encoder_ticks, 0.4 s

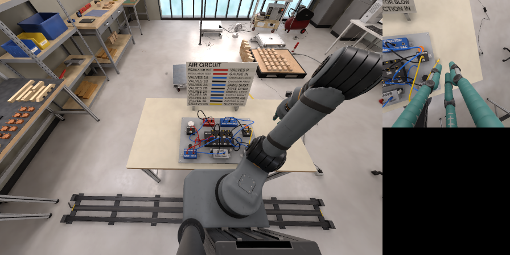R joints 39 2 13 135 -16 9 118, 461 -354 294, 30 -30 -91, 46 -79 41, 25. Torso joints 922. Base. Head 0 57. Camera 10 169 911, 54 0 -84, 0 -100 0
2496,2066,2198,3579,1867,2150,3392,25,922,0,0,2048,2047,2699

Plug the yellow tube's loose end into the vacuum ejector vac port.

2452,2230,2343,3587,1913,1911,3370,25,922,0,0,2048,2046,2699
